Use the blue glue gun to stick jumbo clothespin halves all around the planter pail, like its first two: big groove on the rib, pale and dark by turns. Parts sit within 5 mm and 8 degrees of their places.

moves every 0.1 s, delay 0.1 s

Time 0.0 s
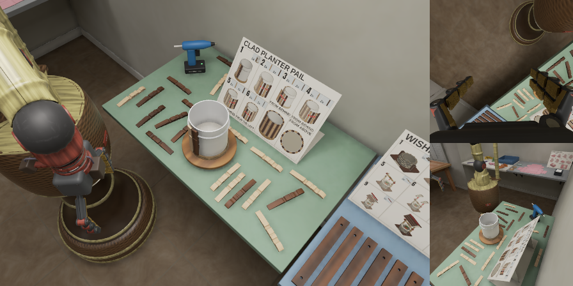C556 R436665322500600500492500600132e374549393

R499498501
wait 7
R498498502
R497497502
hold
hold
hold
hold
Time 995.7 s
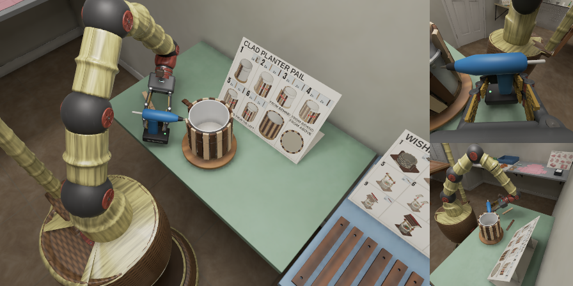C556 R447721419486549414402483507054e438609411

R492492500
R489489507501497500500
R490489517500493499500
R498494534500486497500
R507501548500480496500
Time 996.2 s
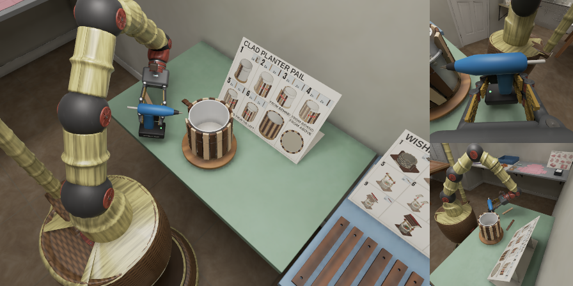C556 R443718425492549413401484500054e434608411

R514505558501476496500
R517507561501474496500
R518507562502473496500
R517507562503473496500
R517506562503473496500
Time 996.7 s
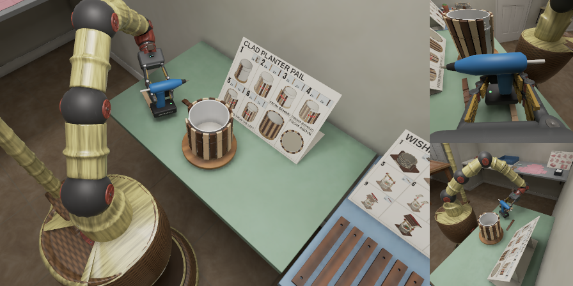C556 R450721453529550418408491462054e423622425

R518506562503473496500
R516508557503475496500
R514510548503479497500
R509512531503485498500
R506512516502492499500
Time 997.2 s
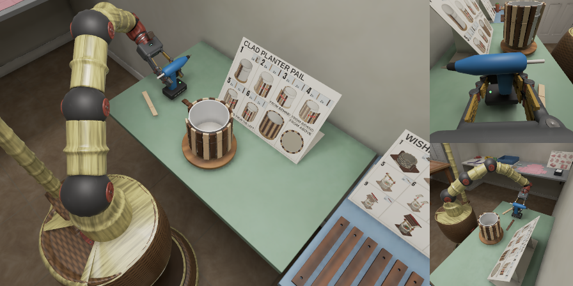C556 R459727485565550442434498425054e415636435

R502510505501496500500
R501507501501498500526
hold
R501502498
hold
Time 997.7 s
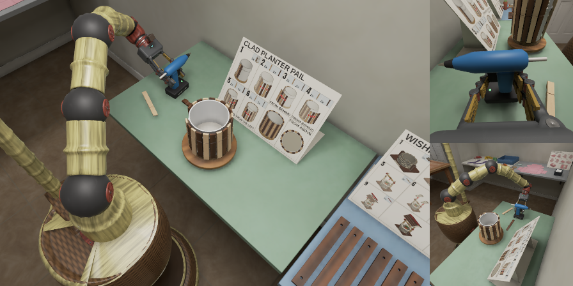C556 R459731488568550446438500421054e414639436

hold
hold
hold
hold
hold
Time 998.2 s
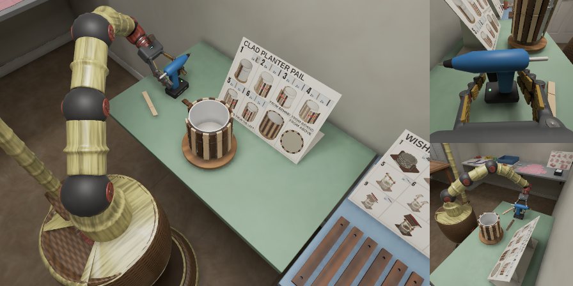C556 R459731488568550446438500421080e414639436

hold
R497496501
R492493505
R485488510
R479484515
R474480519
R470481518502501502460
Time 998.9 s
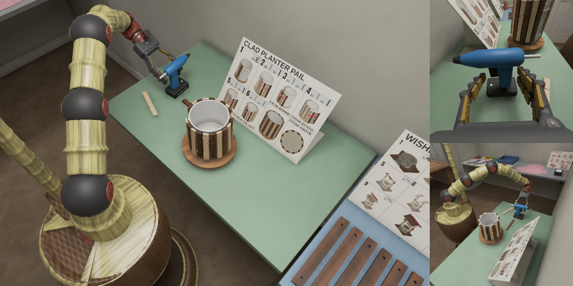C556 R454728493568550447438500421080e411641437

R468485510508505509460
R469492498514509516460
R474500485521512521500
R476509476526515525500
R477512472529516527461
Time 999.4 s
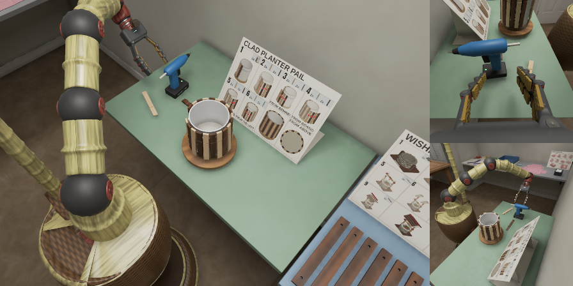C556 R439723497555566449432501427078e410632432

R477512472530517526500
R478514474530516523500
R481518479526513519500
R487521484519510513500
R494519490510506507500
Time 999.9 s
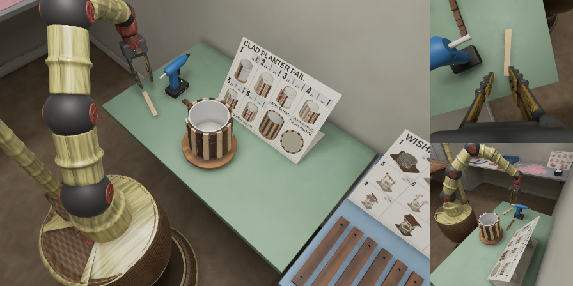C556 R427732484508599488414501450036e418602406

R498513495504502503500
R500506498
hold
hold
hold
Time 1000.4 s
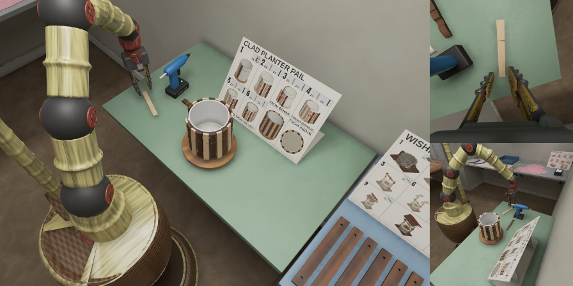C556 R425738482502600497411500454037e420601403

R500502498500500500495
R500507498
R500511498
R500511498
R500509498
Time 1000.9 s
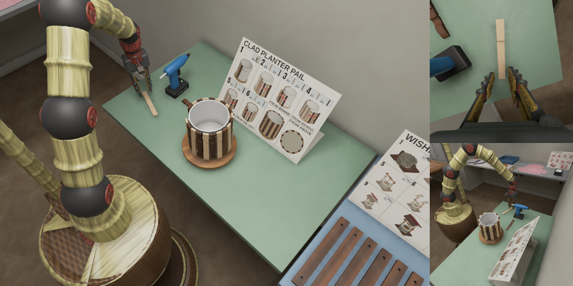C556 R425741481502600497411500454031e420602404

R500505499
R500501499
hold
R500498498500500500484
hold
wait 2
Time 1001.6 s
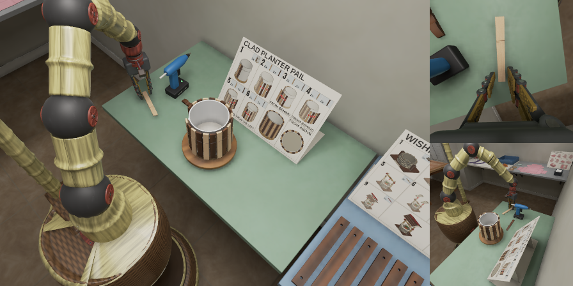C556 R425744481502600497411500454032e420603406

hold
hold
hold
hold
R501492498
R502486496499499499500
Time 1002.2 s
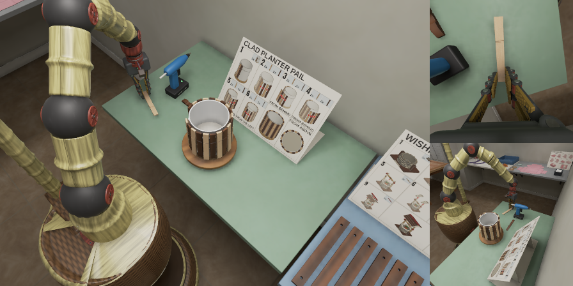C556 R425744481502600497411500454018e420603406

R507481488494495496500
R512482478487491493500
R520487467480486487500
R525493459476482482500
R528496455474480478500
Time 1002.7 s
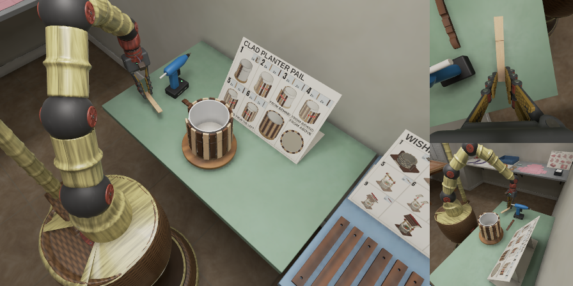C556 R430737473513597481417500444018e419602405

R529496453475480476500
R530495453477480474500
R529495454479480472500
R529495454480479470500
R529495455482479469500
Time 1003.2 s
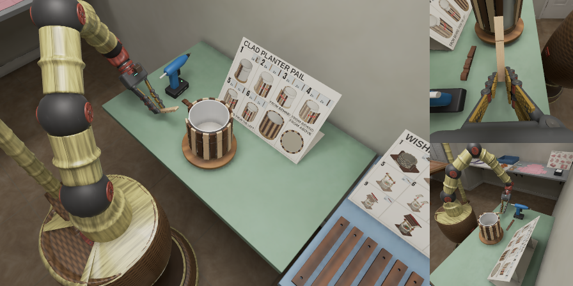C556 R445736449560568458443501418018e410608410

R528495455485479468500
R528495456488480468500
R528496461491482471500
R528497468494485476500
R523498479497490485500
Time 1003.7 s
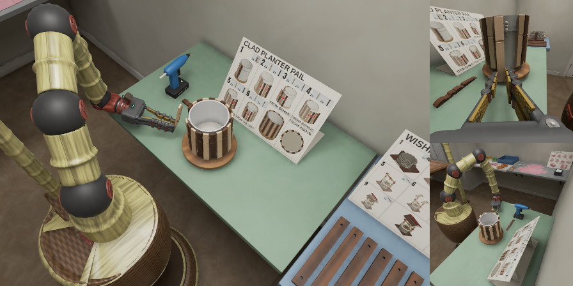C556 R460734427596515475475500403018e399622418

R516499488498495493500
R508498494
R503499497500500499500
hold
R500499499
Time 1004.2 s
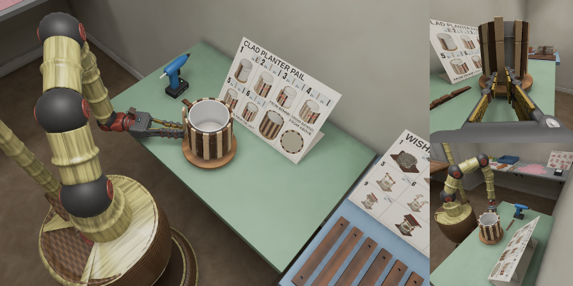C556 R467734421599501484484500401018e401629422

hold
R502499496
R504500495
R505500495500499499500
R505500495
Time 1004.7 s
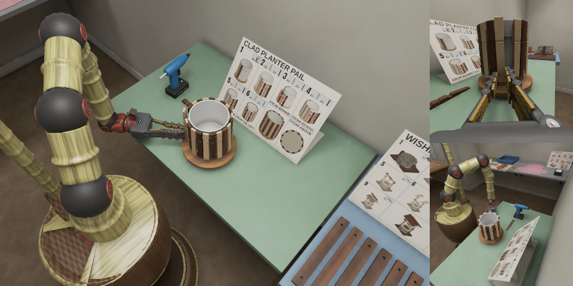C556 R468734421599501484484500401018e402629422

R504499496
hold
R502498498
hold
R502499498
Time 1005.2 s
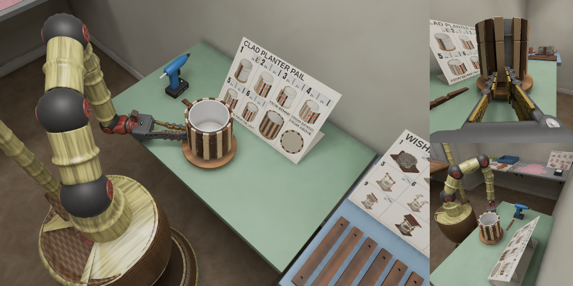C556 R470734420599500485485500401018e403630422

hold
R502498499
hold
R501498498
R501499498
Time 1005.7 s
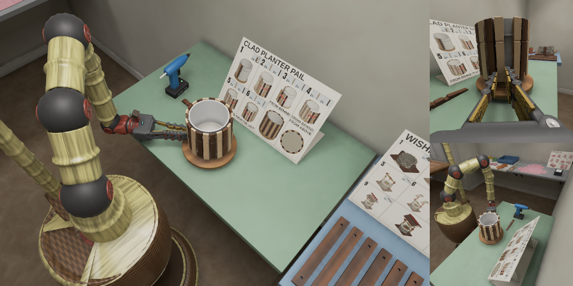C556 R471734419599500485485500401018e404630422

hold
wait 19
R500498499500500501500
hold
hold
hold
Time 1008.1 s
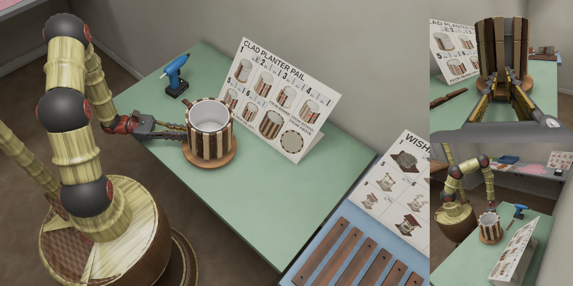C556 R471734419599500485485500401018e404630422

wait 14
R500499498500500500509
hold
hold
hold
hold
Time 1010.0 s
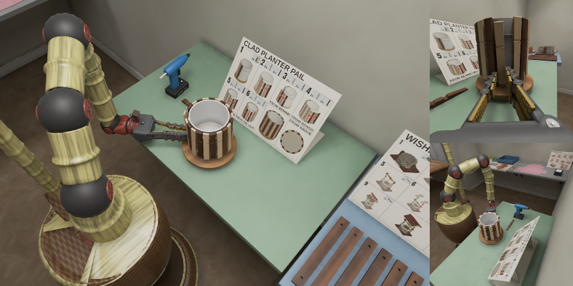C556 R471734419599500485485500401025e404630422

hold
R499498499
R496498500
R490498501
R481499502
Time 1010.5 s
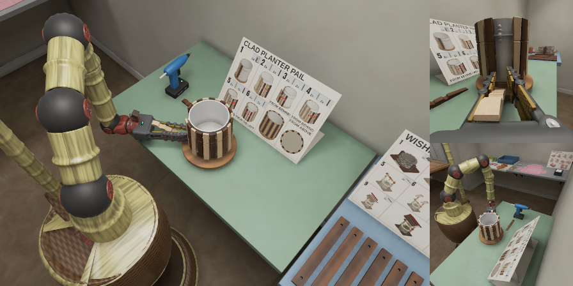C556 R471734419599500485485500401028e403630422

R476499502
R477498502
R485498501
hold
R500499499
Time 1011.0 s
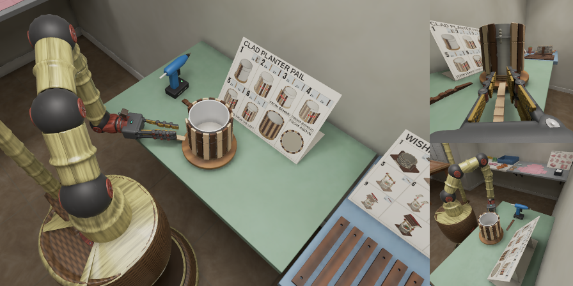C556 R460734421599500485485500401028e394630421

hold
hold
R497494499
R494490499501500501512
R490486501502501507500
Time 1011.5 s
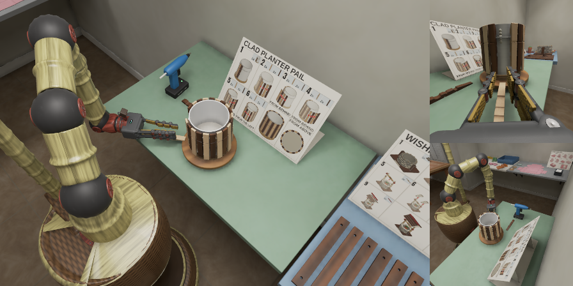C556 R460734421599500485485500401028e394630420

R486484502503501515500
R483487505505502529500
R482493505506503540500
R482497507508504548500
R480500507509504551500
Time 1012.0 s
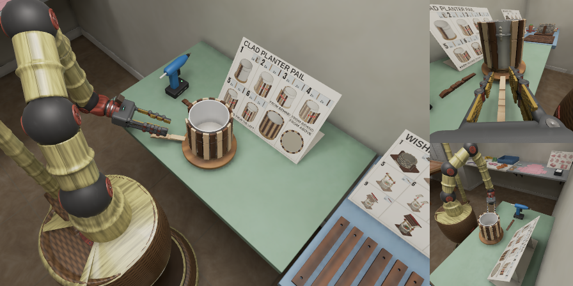C556 R452729423591538484483500402040e399604400

R479499509510504551500
R479498509510504548500
R483496509509503538500
R489497507507502526500
R494498503504501515500
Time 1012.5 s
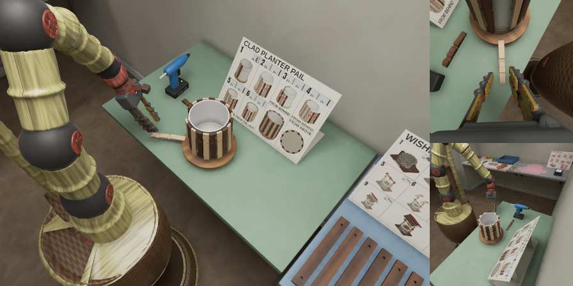C556 R442728428533594492477499403040e417583367

R498499500
R500498499
hold
R500499499501500500490
R501503498
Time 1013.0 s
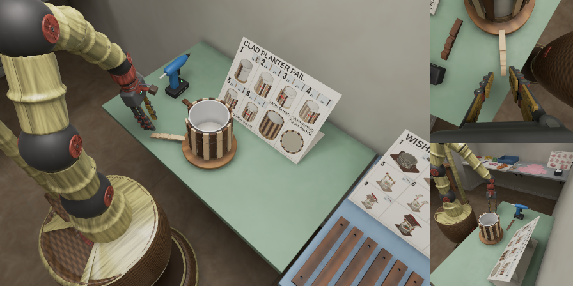C556 R441728429520598495476500403040e419582363

R501507496500500501500
R502513495500499502500
R502518495501499502500
R503521495
R503520496
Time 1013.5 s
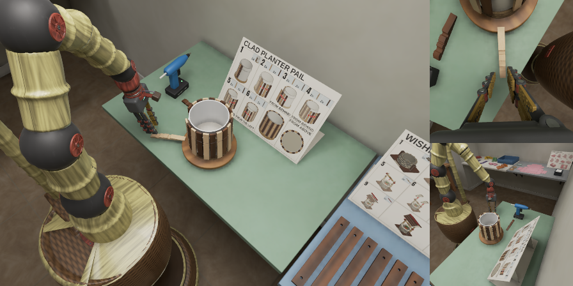C556 R441735427518598496477500403030e421583367

R503517498500500501500
R503515498
R503511499
R502508498
hold
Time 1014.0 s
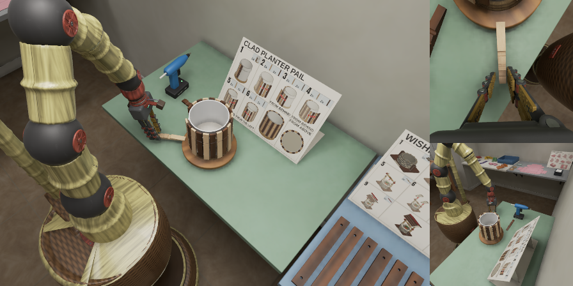C556 R443744427517598496477500403030e423587375

R500500498
hold
R500499499501500500483
hold
hold
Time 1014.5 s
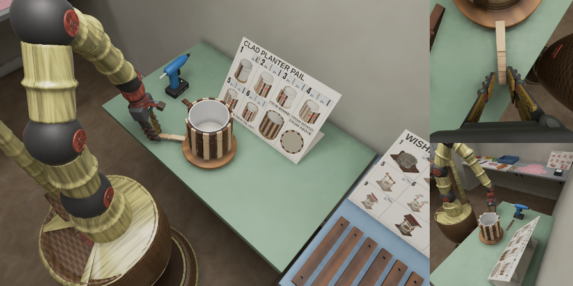C556 R443745427517598496477500403030e423587376

hold
hold
hold
hold
hold
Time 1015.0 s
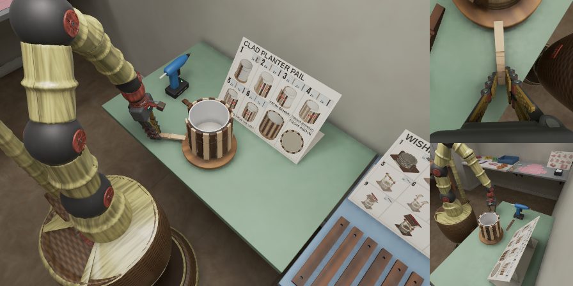C556 R443745427517598496477500403019e423587376

hold
hold
R499492499
R497486501
R494480507500503500500
R492479515500508501500
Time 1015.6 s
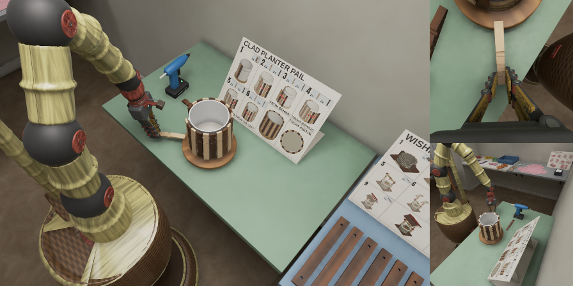C556 R443742427517598497477501403018e422586373

R490484529501515503500
R488493539501521505500
R487499545502524505500
R486499548503525505500
R485499547504525504500
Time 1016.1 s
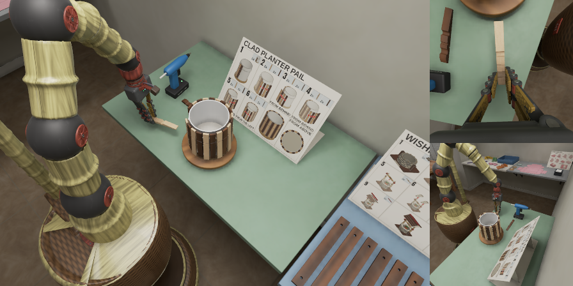C556 R437737444511599494450500413018e422588380

R486499547505525504500
R486500547505525504500
R487501545505524504500
R490507536504519502500
R493513525504514501500
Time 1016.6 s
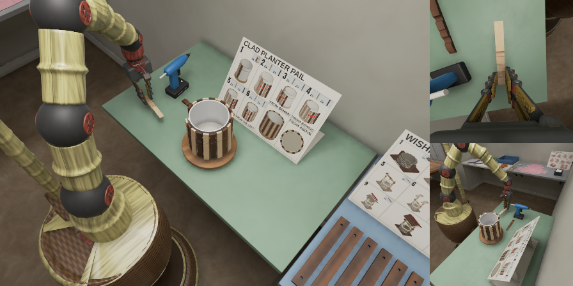C556 R430737467502600496420500440018e422595395

R496516513503508501500
R499515503
R500511498
R500506498501500500514
hold
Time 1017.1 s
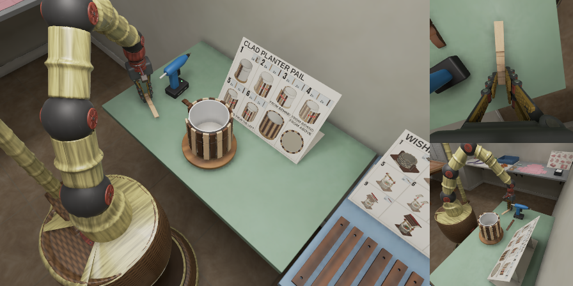C556 R428745476500600500411500455018e422601402

hold
hold
hold
hold
hold
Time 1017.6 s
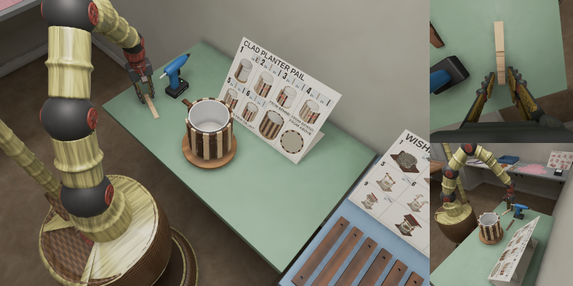C556 R428746476500600500411500455033e422601403

hold
R500492499
R500485499500500500508
R498478503
R495478508
R494485511
R494493511
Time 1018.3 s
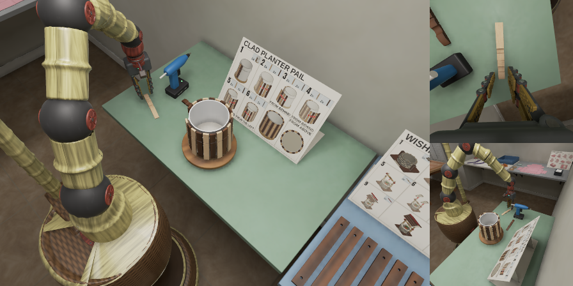C556 R427740477500600501411500455033e421598400

R496498506
R499498502
hold
hold
R500503499500500500490
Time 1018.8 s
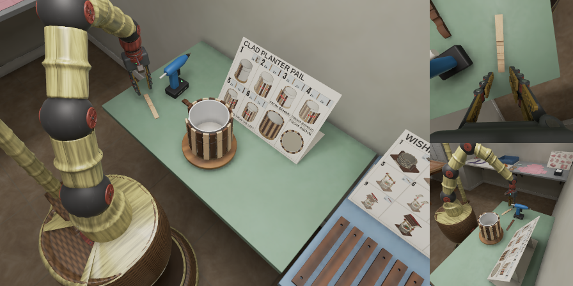C556 R425737481500600500411500455040e420599401

R500509500500499500500
R501515500
R501516500
R501513499
R500508498
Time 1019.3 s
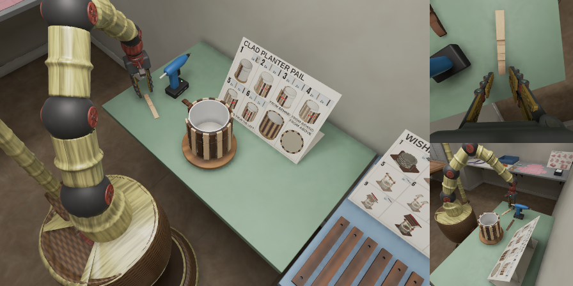C556 R425743482500600500411500454036e421602405

hold
hold
R500498499
R500498499500500500487
hold
hold
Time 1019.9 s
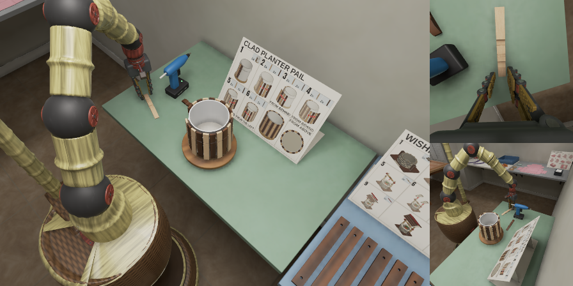C556 R425746482500600500411500454030e421603406

hold
hold
hold
hold
hold
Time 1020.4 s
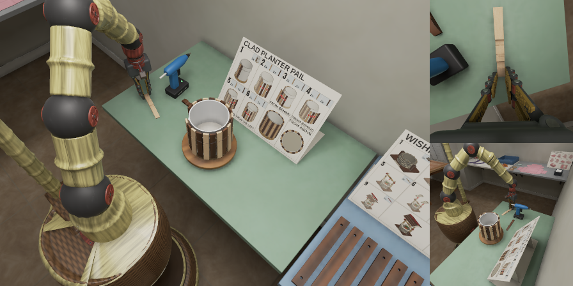C556 R425746482500600500411500454019e421603406

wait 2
R500493499
R501485500501500500500
R504472504505500502500
R509463510509500505500
R516457519516500509500
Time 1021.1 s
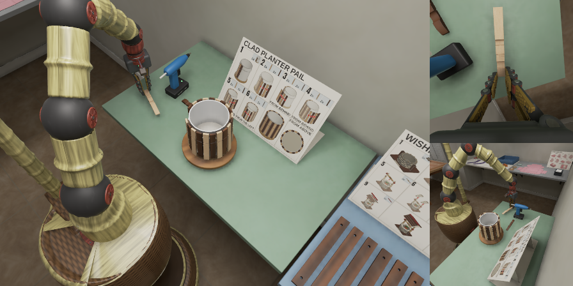C556 R426738483498600505411500454019e421600402

R520456525522500512500
R515457520525500513500
R506460510524500513500
R495462499523500512500
R486465489522500511500
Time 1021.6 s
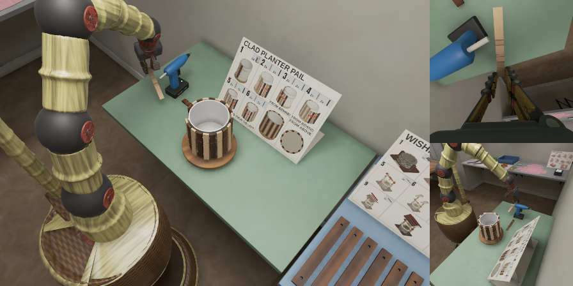C556 R433719492480590538411499454019e428591385

R481468482522500511500
R483477482522500511500
R488487486521500511500
R491495490521500512500
R493502492525500514500
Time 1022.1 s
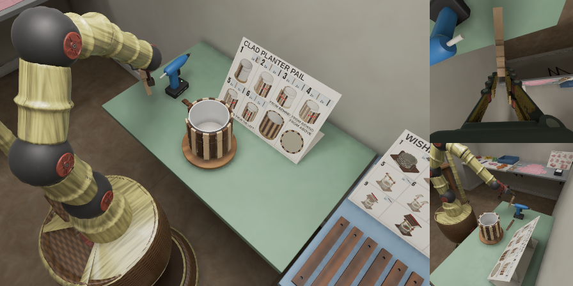C556 R425706485464561571411500455019e426590366

R496513493531500516500
R501518494531500515500e526548542
R503515496524501512500
R502507497515501508500
R499501496
